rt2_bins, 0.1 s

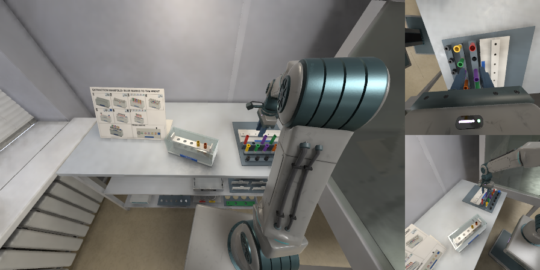R 513 -35 155, 0 0 -100, 99 13 0, 34. Base. Camera 2 164 640, 66 12 -74, 17 -98 0

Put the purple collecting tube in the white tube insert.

0 130 120 125 128 128 128 177 128 128 128
